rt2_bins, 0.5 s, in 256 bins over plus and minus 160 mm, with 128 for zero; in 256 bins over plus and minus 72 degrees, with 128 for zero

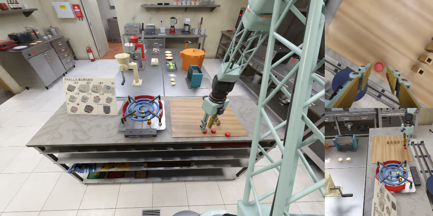R 595 -112 70, -1 0 -100, 40 -91 0, 50. Camera 64 208 726, 74 -2 -67, -3 -100 0

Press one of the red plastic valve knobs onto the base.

0 129 128 111 128 127 128 182
